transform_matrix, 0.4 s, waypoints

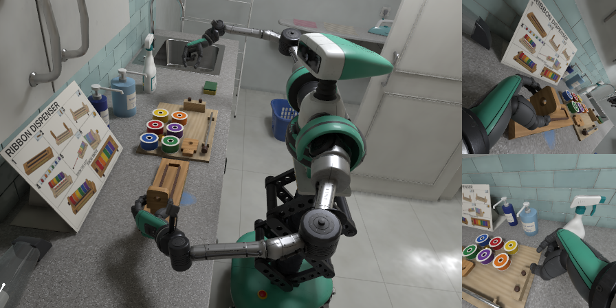R 551 -408 1112, 0 64 -77, 100 0 0, 16, tips 15 25 124, 15 68 125, 6 44 74, -10 40 66, -22 39 60. L 525 367 1019, -3 -98 -21, -99 1 12, 55, tips 16 -12 124, 24 -81 125, 6 -83 125, -10 -43 56, -22 -42 51. Base. Camera 366 1059 1725, -3 -81 -59, -99 -5 13
right matrix: -0.002 1.000 0.000 0.551 0.768 0.001 0.640 -0.408 0.640 0.001 -0.768 1.112; gripper: 0.016; thumb: 0.015 0.025 0.124; index: 0.015 0.068 0.125; middle: 0.006 0.044 0.074; ring: -0.010 0.040 0.066; little: -0.022 0.039 0.060
left matrix: 0.113 -0.993 -0.035 0.525 -0.213 0.010 -0.977 0.367 0.971 0.117 -0.210 1.019; gripper: 0.055; thumb: 0.016 -0.012 0.124; index: 0.024 -0.081 0.125; middle: 0.006 -0.083 0.125; ring: -0.010 -0.043 0.056; little: -0.022 -0.042 0.051
base: 0.000 0.000 0.000

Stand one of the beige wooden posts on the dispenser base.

right matrix: -0.002 1.000 0.000 0.551 0.768 0.002 0.640 -0.409 0.640 0.001 -0.768 1.112; index: 0.015 0.069 0.125; little: -0.021 0.038 0.060
left matrix: 0.112 -0.993 -0.031 0.525 -0.211 0.006 -0.978 0.367 0.971 0.116 -0.208 1.015; gripper: 0.040; thumb: 0.017 -0.040 0.119; index: 0.023 -0.067 0.124; middle: 0.006 -0.070 0.122; ring: -0.011 -0.044 0.055
